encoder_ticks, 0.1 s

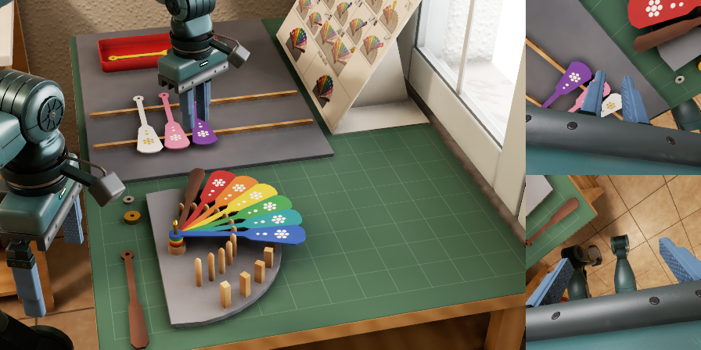R joints 107 45 -88 115 -72 98 -109, 385 -158 196, 0 0 -100, 0 -100 0, 110. L joints 106 66 -104 106 96 -89 6, 432 332 104, 0 0 -100, -55 -84 0, 22. Torso joints 246. Base. Camera 715 -800 808, -12 81 -58, 99 15 0
3270,2558,1050,3354,1223,3161,813,110,3249,2804,860,3260,3139,1041,2118,22,246,0,0,2048

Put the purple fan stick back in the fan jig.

3269,2558,1049,3355,1221,3159,813,110,3263,2880,841,3253,3122,1034,1938,22,248,0,0,2048
